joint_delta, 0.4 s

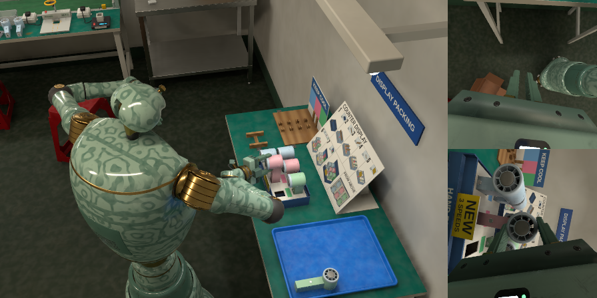R joints 46 32 -88 95 -2 -103 -150, 540 -207 164, 93 -32 -18, 27 26 93, 56. L joints 65 71 -77 105 -108 67 -49, 454 316 213, 22 -37 -90, -87 -50 0, 14. Torso joints 422. Base. Camera -567 -765 1489, 57 41 -71, 56 -83 -2

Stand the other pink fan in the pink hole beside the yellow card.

R486476482435469526532490 B500500500
